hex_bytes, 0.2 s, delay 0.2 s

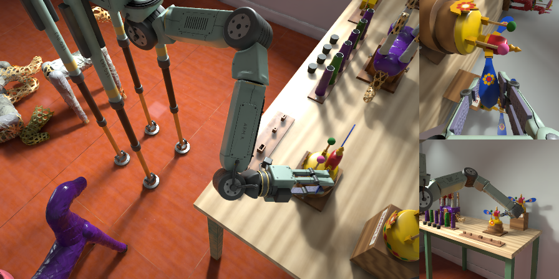R 270 707 318, 97 22 8, 19 -94 27, 35. Base. Camera 882, -2 84 55, 100 2 0

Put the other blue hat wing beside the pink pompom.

800800800800800800A57800800800
